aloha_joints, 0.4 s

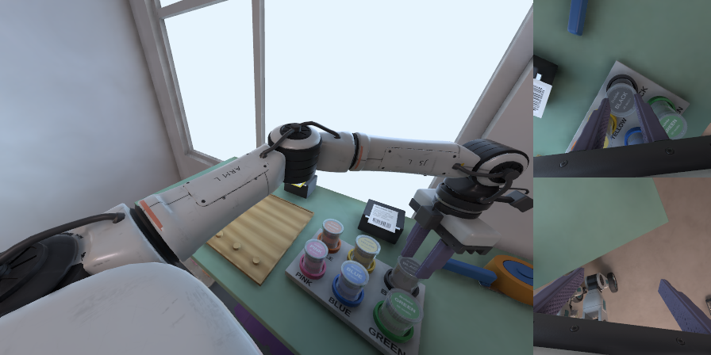R joints 152 78 -120 111 -67 114 -120, 330 -400 273, 0 0 -100, -42 -91 0, 128. L joints 99 4 -98 57 -78 89 7, 556 15 119, 0 0 -100, -72 -70 0, 41. Torso joints 310. Base. Camera 131 66 502, 58 63 -52, 73 -68 0
[1.729, 0.068, -1.710, 0.997, -1.366, 1.546, 0.118, 0.32, 2.647, 1.356, -2.092, 1.943, -1.168, 1.992, -2.093, 1.00, 0.310, 0.000, 0.000, 0.000]

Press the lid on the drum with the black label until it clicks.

[1.702, 0.064, -1.721, 0.989, -1.380, 1.522, 0.112, 0.32, 2.643, 1.351, -2.095, 1.937, -1.169, 1.988, -2.097, 1.00, 0.309, 0.000, 0.000, 0.000]
